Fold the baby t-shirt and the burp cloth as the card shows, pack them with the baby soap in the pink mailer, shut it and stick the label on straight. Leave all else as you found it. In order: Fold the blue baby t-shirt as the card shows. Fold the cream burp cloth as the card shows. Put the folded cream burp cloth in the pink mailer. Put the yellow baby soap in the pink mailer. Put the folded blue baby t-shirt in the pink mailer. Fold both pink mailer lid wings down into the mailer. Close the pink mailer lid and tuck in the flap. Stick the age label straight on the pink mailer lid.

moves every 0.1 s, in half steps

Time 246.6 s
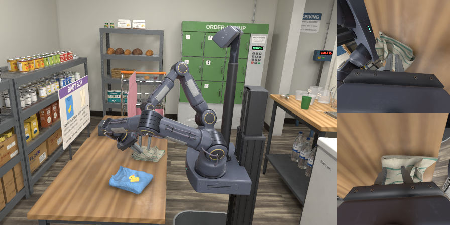C517 R470660582494597475597500476040e520552635 L467657566567571522426565518006e482590502

R504512503 L510510497
R504512503 L510510497
R502512504 L508508498
R502512504 L508508498
L514504497
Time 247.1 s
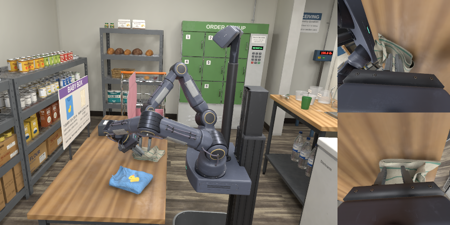C517 R470663583494597475597500476040e518553635 L469660565567571522426564518006e482590500

L522500496
L525498497e505498484
L523498497
L522500496
L524498495
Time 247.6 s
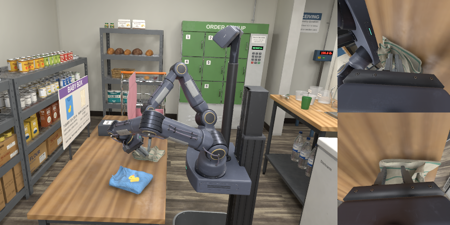C517 R470663583494597475597500476040e518553635 L475660564567571522425564518006e484589497

L525498497
L523498497
L522500496503500505500
L520500495503500510500
L518500496503500514500
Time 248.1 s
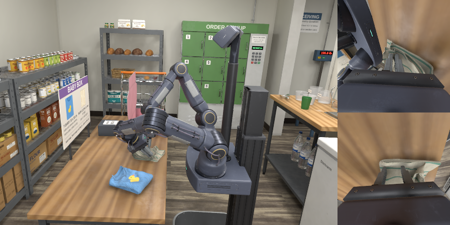C517 R470663583494597475597500476040e518553635 L481660563563574523422560518006e487585493

L518502496503500514500
L518502496504500513500
L518502496504500513500
L518500496503500514500
L518500496503500514500
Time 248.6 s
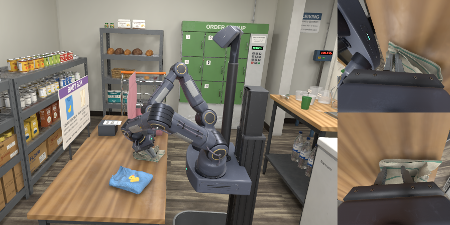C517 R470663583494597475597500476040e518553635 L485661562554580526416550520006e493579489

L516502496504500516500
L514502497504500518500
L514502497505500520500
L514502497505500520500
L514502497505500520500
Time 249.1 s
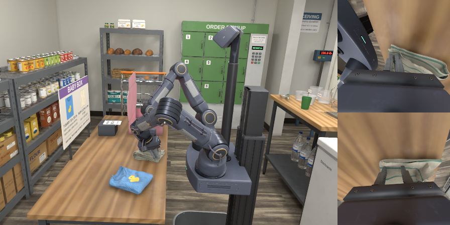C517 R470663583494597475597500476040e518553635 L489662561538588530408532522006e500572485

L514502497505500520500
L516502496503500521500
L514500497504500518500
L508498498503500510500
R502502499
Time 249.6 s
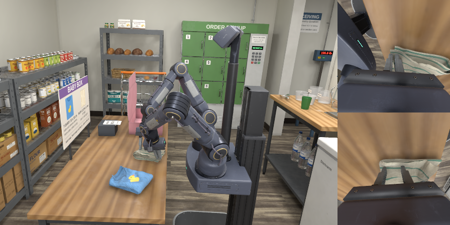C517 R470663583494597475597500476040e518553635 L492662560525591532404518523006e508566483

hold
hold
L502488499501500506500
L502478499501500511500
L502472499501500511500
L496474500501500511507
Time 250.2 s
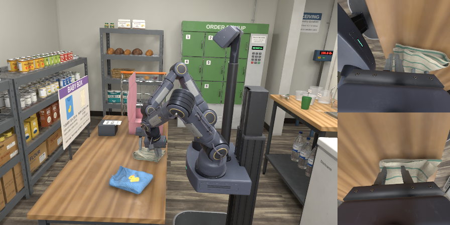C517 R470663583494597475597500476040e518553635 L492659560519592533403512523006e513562483

L473484504502500513500
L449494510502500513514
L436500511502500513500
L442502509503500510500
L464508504
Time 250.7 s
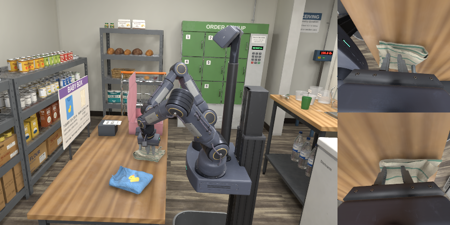C517 R470663583494597475597500476040e518553635 L479657562509593535403501523020e510563484

L488516504
L501520502
L503520501
L502516499
L502512499
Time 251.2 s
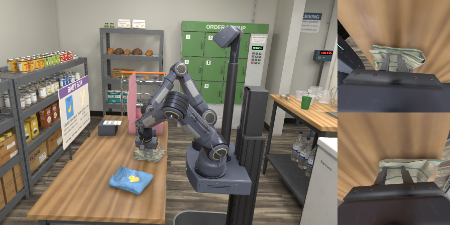C517 R470663583494597475597500476040e518553635 L477662562509593535403501523020e507566485

L503508501
L504506500
R509502496500496500500 L512504496501496502500
R516502492500492500500 L519502493501492502500
R518502491499490498500 L523500493500490500500
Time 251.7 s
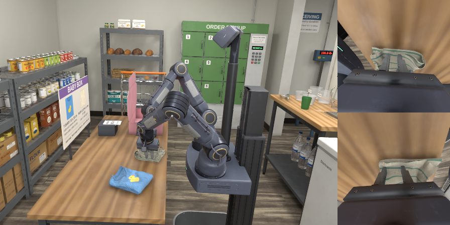C517 R471664582494597475598500479040e518553634 L479663561507593536402500520020e508565485

R518500491499490498500 L523500493499490498500
R517500489500490500500 L526502494499492498500
R517500489500490500500 L526500494498492501500
R518500491500490500500 L525500492498490501500
R518500491500492500500 L525500492500490500500
